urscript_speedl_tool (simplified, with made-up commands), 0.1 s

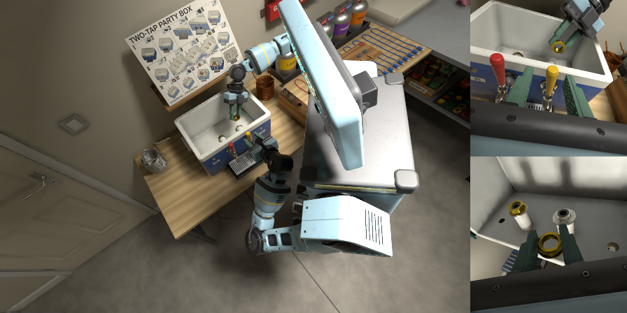R -139 858 678, -17 80 -58, 73 50 47, 30. L -58 793 504, -51 35 79, 84 -1 54, 44. Base. Camera 1079, -14 87 46, 99 16 0

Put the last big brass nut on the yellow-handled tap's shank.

right: speedl(in_tool([-0.002, -0.004, 0.009, 0.00, 0.00, 0.00]), a=5)
right: rq_move(255)
left: speedl(in_tool([-0.236, 0.040, 0.109, 0.00, 0.00, 0.00]), a=5)
left: rq_move(154)
set_base([0.000, 0.000, 0.00])
